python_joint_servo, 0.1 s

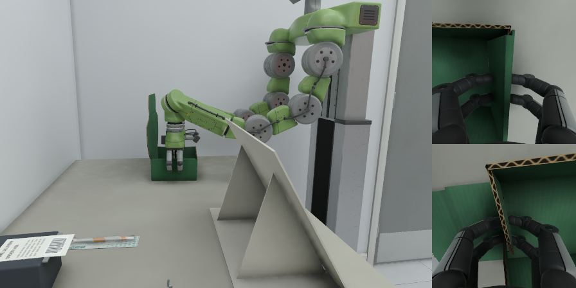R joints -4 2 50 58 126 140 49, 544 -162 11, 2 0 -100, 15 99 1, 0, tips 19 -1 136, 18 13 138, -18 8 138, -18 -7 138. L joints -13 16 36 62 119 149 38, 565 84 34, 0 0 -100, 8 100 0, 22, tips 18 13 130, 18 -24 129, -18 -24 129, -18 16 128. Torso joints 631. Base. Camera 605 1213 364, -16 -97 -20, -99 16 1
right.servo_j([-0.077, 0.030, 0.871, 1.020, 2.204, 2.439, 0.861])
right.gripper.move(0.000)
right.move_thumb(0.019, -0.001, 0.136)
right.move_index(0.018, 0.013, 0.138)
right.move_middle(-0.018, 0.008, 0.138)
right.move_ring(-0.018, -0.007, 0.138)
left.servo_j([-0.230, 0.278, 0.625, 1.074, 2.081, 2.597, 0.659])
left.gripper.move(0.022)
left.move_thumb(0.018, 0.013, 0.130)
left.move_index(0.018, -0.024, 0.129)
left.move_middle(-0.018, -0.024, 0.129)
left.move_ring(-0.018, 0.016, 0.128)
torso.move(0.631)
base.move(0.000, 0.000, 0.000)

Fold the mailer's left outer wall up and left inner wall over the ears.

right.servo_j([-0.077, 0.026, 0.858, 1.027, 2.213, 2.426, 0.873])
right.move_thumb(0.018, 0.007, 0.130)
right.move_index(0.018, 0.005, 0.136)
right.move_middle(-0.018, -0.001, 0.133)
right.move_ring(-0.018, 0.002, 0.133)
left.servo_j([-0.193, 0.231, 0.629, 1.127, 2.153, 2.609, 0.644])
left.gripper.move(0.003)
left.move_thumb(0.018, 0.004, 0.125)
left.move_index(0.018, -0.013, 0.125)
left.move_middle(-0.018, -0.013, 0.124)
left.move_ring(-0.018, 0.007, 0.123)
